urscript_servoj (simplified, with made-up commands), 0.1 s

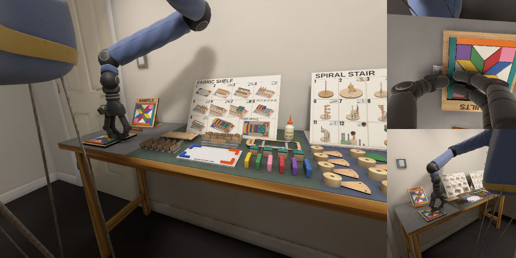R joints 82 24 -113 116 -69 -18 114, 559 -37 18, 0 0 -100, 41 91 0, 6, tips 0 -16 159, 15 12 160, -15 12 160. Torso joints 790. Camera -227 -426 254, 96 4 -26, 2 -100 -5
servoj([1.4352, 0.4202, -1.9706, 2.0199, -1.2079, -0.3118, 1.9962])
rq_move(246)
set_thumb([0.000, -0.016, 0.159])
set_index([0.015, 0.012, 0.160])
set_middle([-0.015, 0.012, 0.160])
set_torso([0.790])

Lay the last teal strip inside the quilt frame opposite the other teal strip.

servoj([1.4516, 0.4200, -1.9690, 2.0212, -1.2128, -0.3019, 1.9377])
rq_move(232)
set_thumb([0.000, -0.020, 0.159])
set_index([0.015, 0.017, 0.160])
set_middle([-0.015, 0.017, 0.160])
